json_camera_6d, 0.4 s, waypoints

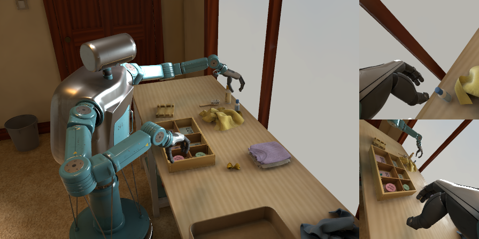R -7 141 1279, 15 79 59, 64 -53 55, 54, tips 15 12 124, 21 81 125, 4 82 125. L 336 -177 1913, 21 86 47, -98 17 12, 30, tips 15 -24 124, 24 -69 125, 7 -69 125. Base. Camera 915, -3 -87 -48
{"right": {"position": [-0.007, 0.141, 1.279], "rotation": [-0.753, -0.299, 0.586, 0.641, -0.533, 0.552], "gripper": 0.054, "thumb": [0.015, 0.012, 0.124], "index": [0.021, 0.081, 0.125], "middle": [0.004, 0.082, 0.125]}, "left": {"position": [0.336, -0.177, 1.913], "rotation": [-0.024, 0.486, -0.874, -0.977, 0.174, 0.124], "gripper": 0.030, "thumb": [0.015, -0.024, 0.124], "index": [0.024, -0.069, 0.125], "middle": [0.007, -0.069, 0.125]}, "base": [0.000, 0.000, 0.000]}

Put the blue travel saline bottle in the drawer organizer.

{"right": {"position": [-0.007, 0.141, 1.279], "rotation": [-0.753, -0.299, 0.586, 0.641, -0.533, 0.552], "gripper": 0.055, "thumb": [0.015, 0.011, 0.124], "index": [0.021, 0.081, 0.125], "middle": [0.004, 0.082, 0.125]}, "left": {"position": [0.348, -0.130, 1.916], "rotation": [-0.024, 0.486, -0.874, -0.977, 0.174, 0.123], "gripper": 0.030, "thumb": [0.015, -0.024, 0.124], "index": [0.024, -0.069, 0.125], "middle": [0.007, -0.069, 0.125]}, "base": [0.000, 0.000, 0.000]}
